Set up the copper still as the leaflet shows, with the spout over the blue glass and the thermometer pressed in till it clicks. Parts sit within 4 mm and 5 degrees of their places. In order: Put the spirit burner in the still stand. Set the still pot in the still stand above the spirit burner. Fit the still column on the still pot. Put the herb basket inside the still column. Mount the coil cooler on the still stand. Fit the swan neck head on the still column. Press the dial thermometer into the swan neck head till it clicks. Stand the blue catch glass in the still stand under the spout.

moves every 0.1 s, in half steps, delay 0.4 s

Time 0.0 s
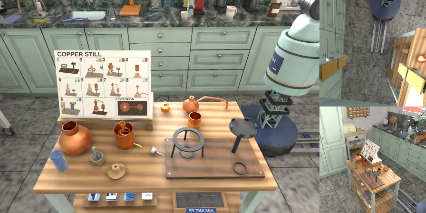C540 R540575560500600500502500400176e634420548

hold
B503500503
B510500512
B519500524
B529500536
B539499547
B548496558
B555494566
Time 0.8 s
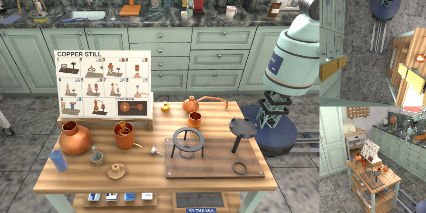C540 R537575556500600500504500400176e632420547

B560492572
B564488576
B566483579
B565479580
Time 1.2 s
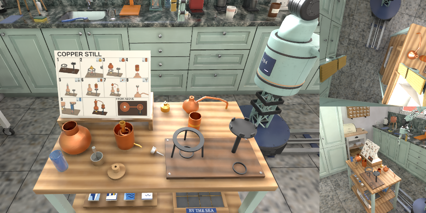C540 R519575529500600500519500402176e617419536

B562476579
B558474576
B553473571
B545473563
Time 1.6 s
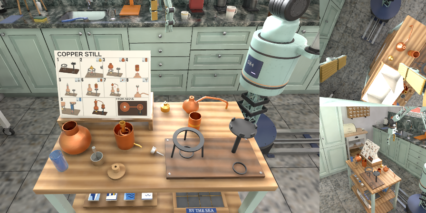C540 R498575488500600501540501409176e592420515

B537475555
B529479545
B521483534
B513489522
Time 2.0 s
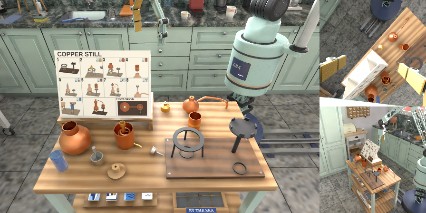C540 R487575450500600501559501419176e572420496

B506495510
hold
hold
hold
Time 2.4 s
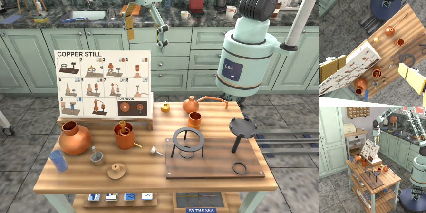C540 R485575431500600501569501427176e562420485

hold
hold
R508508493500496500460
R520516486500492500460
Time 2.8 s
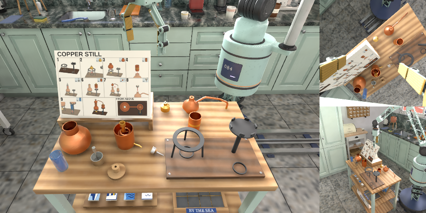C540 R485575430500600500569500428176e562420485

R537532473500488500460
R553546461500482500500
R564562455500476500460
R569572456500472500460
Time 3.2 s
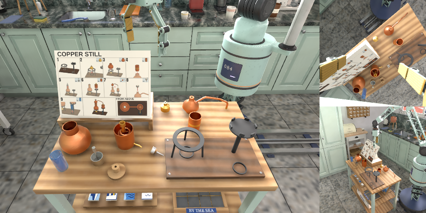C540 R486576429500600500571500429176e562420484

R570580465497472499460
R565586472497472499460
R556594488497474499460
R548598502499474498460
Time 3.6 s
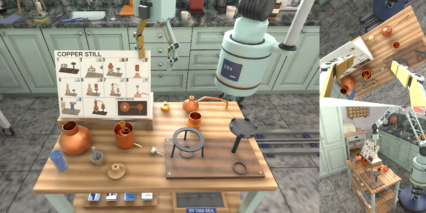C540 R497587421500600501580501440136e563422478

R535602523499472498460
R521600539497472499462
R507596554497474499500
R495590566499474498500
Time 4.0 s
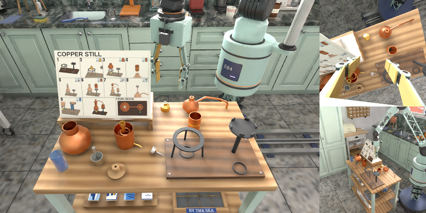C540 R510606416499600501591501458087e562427467

R482584574499472498500
R475576578500474500500
R473564575500476500500
R476552568501478502500
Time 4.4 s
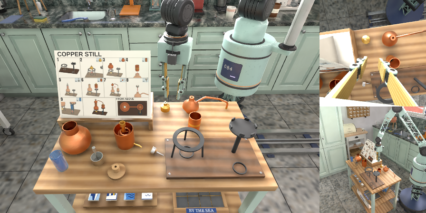C540 R514627425500600500597500477042e553435460

R479536550501484502500
R486522532501490502500
R495508515
R499502505503498501500
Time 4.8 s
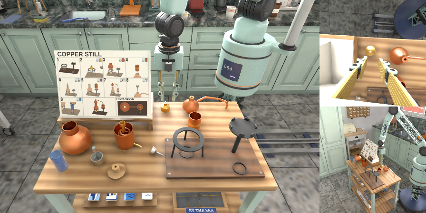C540 R509642441501600499600499496042e538444462

hold
hold
R500508500
R501518497
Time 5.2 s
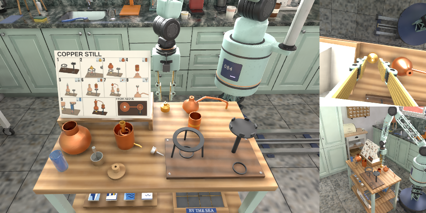C540 R507647447500600499600500502042e531448465

R501534497
R500542500500500500460
R498538501500500500460
R500524500498500501460
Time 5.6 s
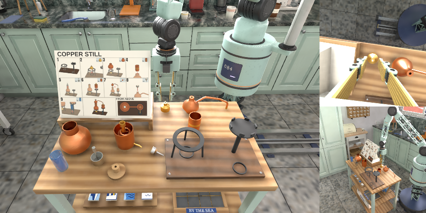C540 R506648447500600500600500502042e531448464

R502510499498500501464
hold
hold
hold
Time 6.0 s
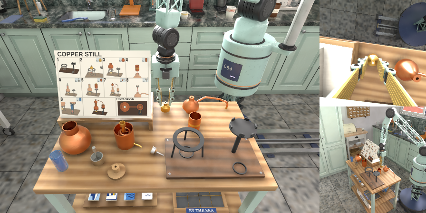C540 R506656446501600500600499502029e526455460

hold
R500490500
R502476499
R515454491
R530438480
R549426466
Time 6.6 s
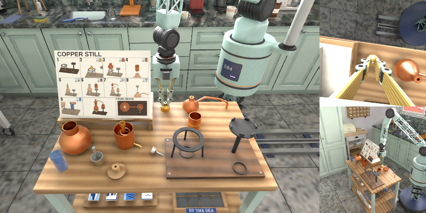C540 R506656446500600500600500503016e525456460

R560424452
R567428441
R564434431
R552444415
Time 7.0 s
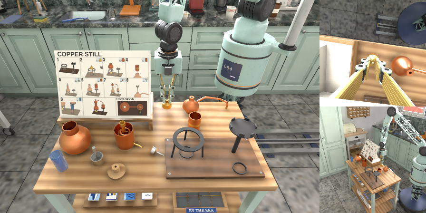C540 R510648444500600500600500502016e532448462

R539456402
R526468393
R518476386
R507484384
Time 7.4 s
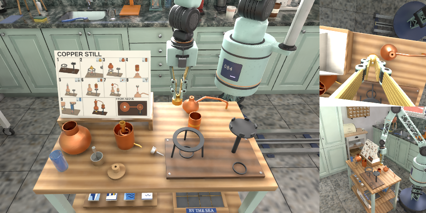C540 R523632433499600500600501502016e551436459

R500492381
R498498380
R498500384
R498506396
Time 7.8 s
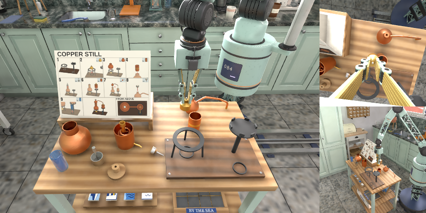C540 R529624411500600502600500502016e563435452

R497512413
R497518441
R498518469
R499512487
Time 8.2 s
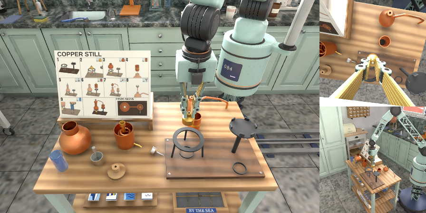C540 R529623387501600502600499502016e565441441

hold
hold
hold
R500506500
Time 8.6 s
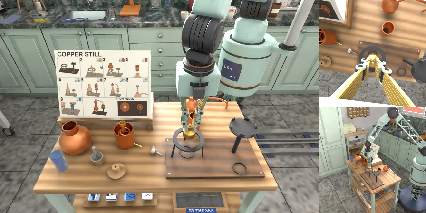C540 R528626374500600501600500503016e565447433

R500512500
R499518498
R500522500
R500530500
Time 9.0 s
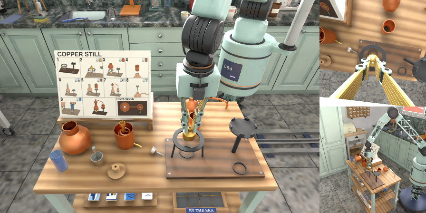C540 R528627373500600500600500502016e565447433

R500536500
R500544500
R501550502
R500556500
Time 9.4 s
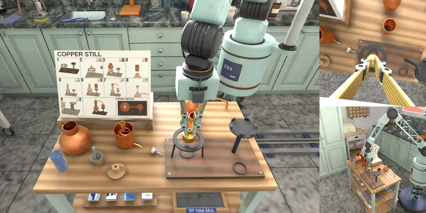C540 R528630373500600500600500502016e564449431

R500554500
R500548500
R500538500
R500526500
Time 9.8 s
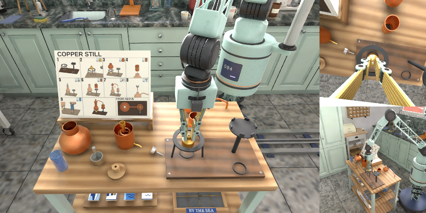C540 R528640373501600500600499502016e561455427

R500518500500500500510
R501508502500500500507
hold
hold
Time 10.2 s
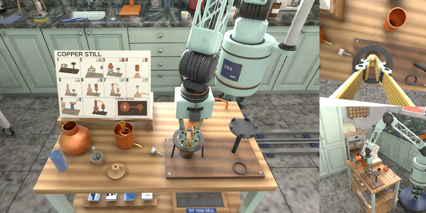C540 R528650373501600500600499502016e558462422

hold
hold
R500486500
R500470500
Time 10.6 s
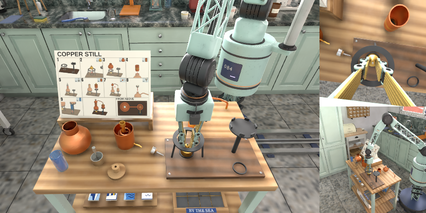C540 R528652373500600500600500502023e558464421

R500446500
R499432498
R496428500
R487436501
R456450505
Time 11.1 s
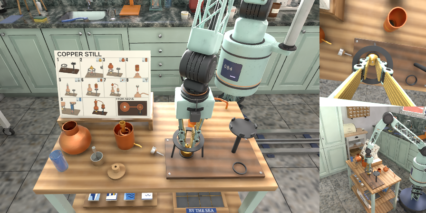C540 R528648374500600500600500502024e558462422

R424460506502500499540
R398474510502500499540
R390482511500500500540
R383486512500500500540
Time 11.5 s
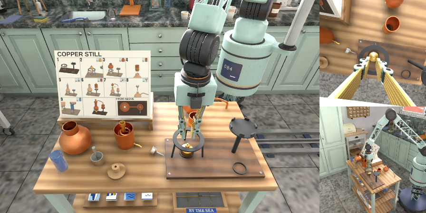C540 R526634374500600499600500503024e562452429

R383490512501500502540
R382494510499502503531
R383494512
R383496512500500504500
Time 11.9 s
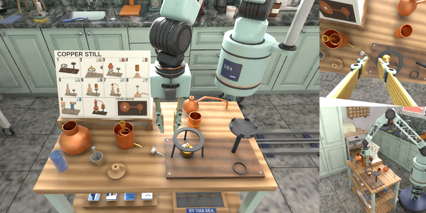C540 R505628376501600500600499503044e553453435

R385498511
R385500511
R383500512
R382500510
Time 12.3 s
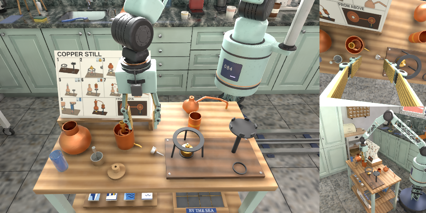C540 R481626378502600500600498502082e540459439

R382502510
R382502510
R382504510
R382506510
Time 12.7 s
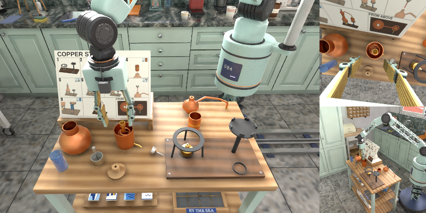C540 R456626381502600501600498502082e527469442

R385508511
R391512510
R405514508
R432518504
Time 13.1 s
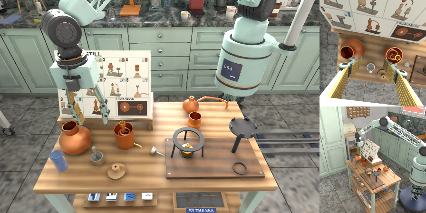C540 R432626383502600501600498503082e514482445

R461518500
R483512499
hold
hold
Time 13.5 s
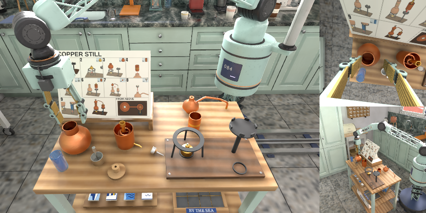C540 R411628386502600501600498502082e502500447

hold
R502512499
R502522499
R499538498
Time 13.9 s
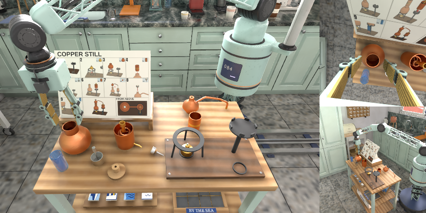C540 R407630386501600500600499502082e499506447

R499544498500500500460
R500540500500500500460
R500528500498500501460
R500514500498500501460
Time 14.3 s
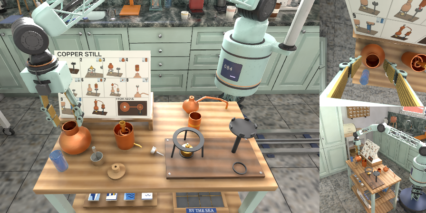C540 R407633385500600500600500502082e499506447

R500504500500500500460
R500500500500500500460
R500500500500500500490
R500500500500500500490
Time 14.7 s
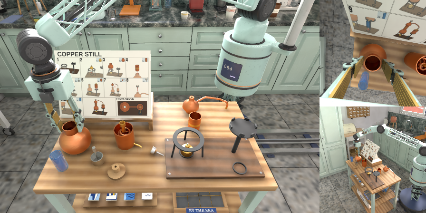C540 R407640385500600500600500502062e498510446

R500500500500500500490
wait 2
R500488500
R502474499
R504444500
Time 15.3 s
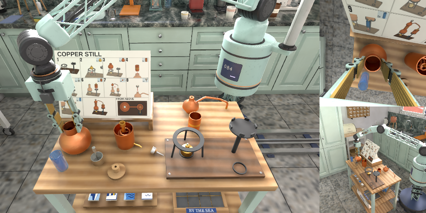C540 R407640385500600500600500502057e498511446

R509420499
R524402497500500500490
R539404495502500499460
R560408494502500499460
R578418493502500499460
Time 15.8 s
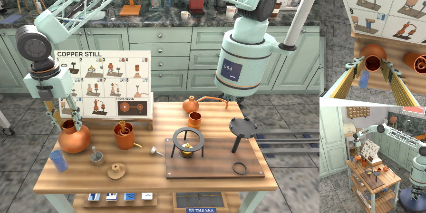C540 R408635385500600500600500502058e499507446

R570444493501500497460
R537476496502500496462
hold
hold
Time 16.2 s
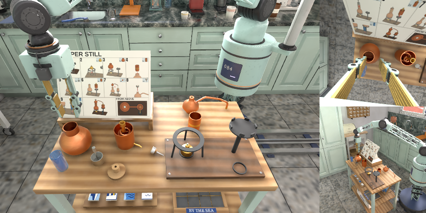C540 R415615384499600500600501502048e507489448

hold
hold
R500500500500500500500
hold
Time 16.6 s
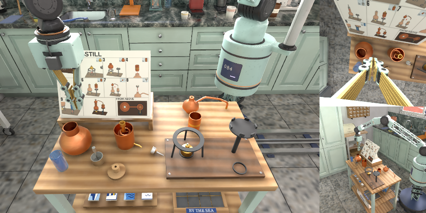C540 R425608384499600500600501502000e514479449

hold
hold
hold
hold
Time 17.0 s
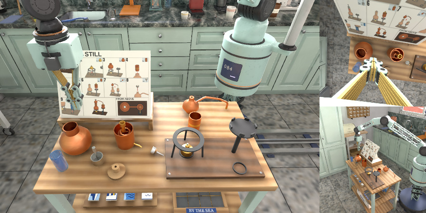C540 R424608384500600500600500502000e513480448

hold
R493506500500500500540
R484512500500500500540
R468526501500500500540
R455538504500500500540
R444556504498500501540
R444566504498500501540
R453566500498500501528
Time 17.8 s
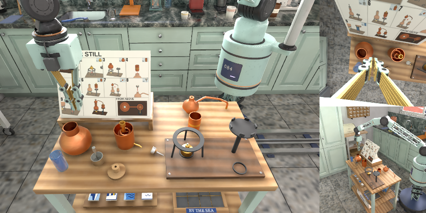C540 R423609384500600500600500502011e512482448

R469562500
R484544500
R491528501
R498512501
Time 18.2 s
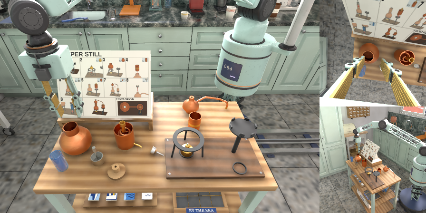C540 R412619384501600500600499502068e504496447

hold
hold
hold
R500510500
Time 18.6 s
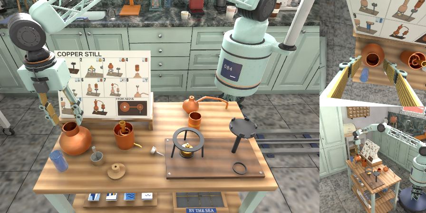C540 R408629384501600500600499502082e500505446

R500522500
R500538500
R500546500500500500460
R499540498500500500460
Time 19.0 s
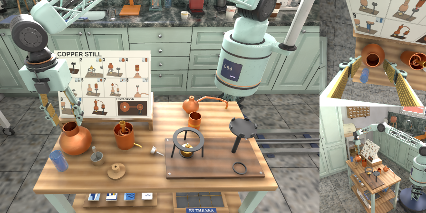C540 R408629384500600500600500502082e500505447

R499528498500500500460
R500512500498500501460
R500504500499500503460
R500500500501500502490
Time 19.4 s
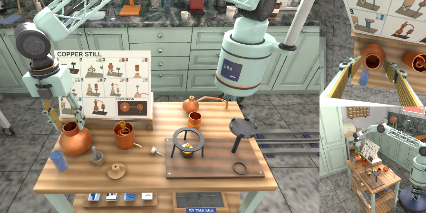C540 R408636385500600500600500502082e499508446

R500500500500500500490
R498502501500500500490
R500500500
hold
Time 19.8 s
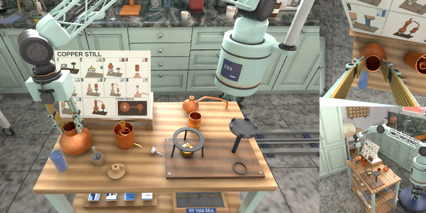C540 R408640384500600500600500502057e499510445

hold
hold
R500490500
R502478499
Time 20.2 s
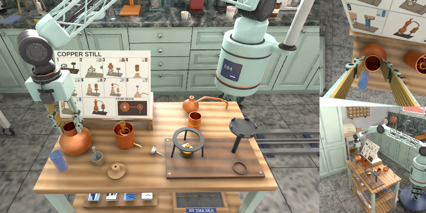C540 R408640384500600500600500502057e498511445

R509452495
R517432490
R534414479
R550410470
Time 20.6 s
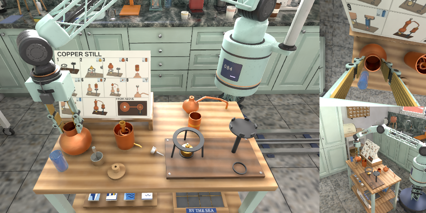C540 R408640384500600500600500502057e498510445

R560410464
R563414462
R568418461
R572424464
